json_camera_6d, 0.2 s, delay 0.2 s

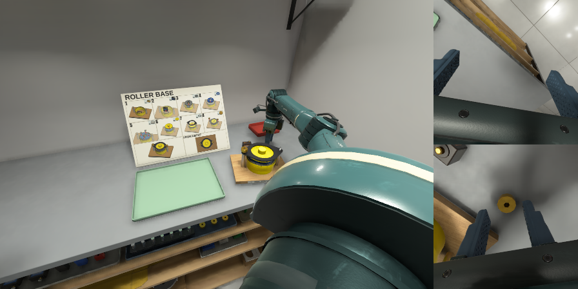R 241 -15 806, 1 82 57, 50 -49 71, 42. L -372 74 193, 0 82 57, -67 42 -61, 110. Base. Head -48 35. Camera 495, 0 -82 -57
{"right": {"position": [0.241, -0.015, 0.806], "rotation": [-0.867, -0.277, 0.413, 0.497, -0.492, 0.714], "gripper": 0.042}, "left": {"position": [-0.372, 0.074, 0.193], "rotation": [0.742, 0.384, -0.550, -0.671, 0.425, -0.608], "gripper": 0.110}, "base": [0.000, 0.000, 0.000], "head": [-0.835, 0.609]}

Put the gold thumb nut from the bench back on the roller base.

{"right": {"position": [0.241, -0.013, 0.808], "rotation": [-0.869, -0.280, 0.407, 0.494, -0.497, 0.714], "gripper": 0.042}, "left": {"position": [-0.372, 0.074, 0.193], "rotation": [0.742, 0.384, -0.550, -0.671, 0.424, -0.608], "gripper": 0.110}, "base": [0.000, 0.000, 0.000], "head": [-0.835, 0.609]}
